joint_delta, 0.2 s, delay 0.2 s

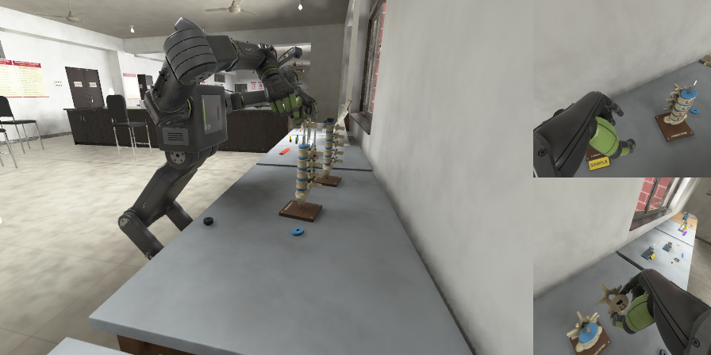R joints 117 42 -92 119 77 -114 146, 460 -203 323, 35 13 -93, 33 -94 0, 21, tips 15 21 124, 15 70 125, 7 45 63, -10 43 56, -22 41 51. L joints 98 48 -77 121 75 -71 80, 456 74 290, -3 -41 -91, -100 8 0, 32, tips 15 -14 124, 15 -79 125, 7 -44 74, -10 -40 66, -22 -40 59. Torso joints 377. Base. Camera 565 -941 391, -24 92 -31, 97 25 -1

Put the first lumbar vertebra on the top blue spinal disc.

R525470471481523514524485t501513498i502486497m500499501r500500500l500500500 L501501501500501500500501t500500501i500500500m500500500r500500500l500500500
